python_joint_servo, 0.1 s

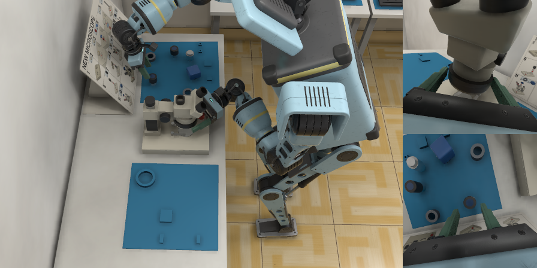R joints 111 19 -105 54 -74 88 -147, 581 -189 84, -31 0 -95, 1 100 0, 49. L joints 27 -6 -57 98 -89 -91 -103, 424 51 109, 83 56 -6, 56 -83 2, 99. Torso joints 411. Base. Camera 370 1084 1585, 0 -55 -84, -100 -1 1
right.servo_j([1.935, 0.332, -1.827, 0.938, -1.293, 1.545, -2.559])
right.gripper.move(0.049)
left.servo_j([0.474, -0.113, -0.992, 1.718, -1.560, -1.595, -1.797])
left.gripper.move(0.099)
torso.move(0.411)
base.move(0.000, 0.000, 0.000)

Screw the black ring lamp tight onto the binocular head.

right.servo_j([1.935, 0.332, -1.827, 0.940, -1.293, 1.544, -2.557])
left.servo_j([0.464, -0.078, -1.003, 1.760, -1.538, -1.557, -1.806])
